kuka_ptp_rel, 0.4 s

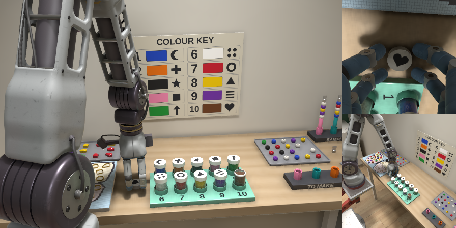R joints 24 18 143 0 18 -27, 604 -135 21, 1 0 -100, 100 5 1, 33, tips 19 -24 147, 18 25 146, -18 24 147, -18 -24 147. Torso joints 345. Camera -156 -170 537, 92 -8 -39, -10 -99 -3

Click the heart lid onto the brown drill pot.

PTP_REL {A1 -0.02, A2 1.21, A3 0.14, A4 -0.01, A5 -1.34, A6 0.04}
GRIP(18.4)
SET_thumb({thumb_x 0.0, thumb_y 5.4, thumb_z -0.1})
SET_index({index_x 0.0, index_y -3.7, index_z 0.0})
SET_middle({middle_x 0.0, middle_y -5.1, middle_z 0.0})
SET_ring({ring_x 0.0, ring_y 4.0, ring_z 0.0})
